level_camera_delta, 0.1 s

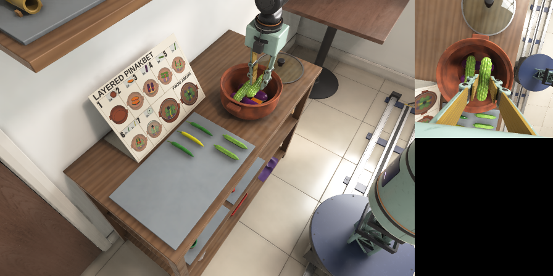R 196 781 842, 1 100 0, 82 -1 -57, 33. Camera 1703, 0 81 59, 100 1 0

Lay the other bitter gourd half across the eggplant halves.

R501534500500499501492
